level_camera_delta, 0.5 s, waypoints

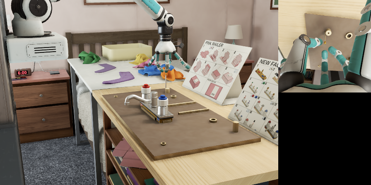R 131 317 1639, 0 100 0, -49 0 -87, 23, tips 0 -22 145, 111 -36 131, 11 15 146, -11 15 146, -112 -36 129. Base. Camera 457, -1 26 97, 100 2 0

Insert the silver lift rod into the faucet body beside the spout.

R502516500500500500502t500501501i501500499m502501501r499501501l500500500 B500500500
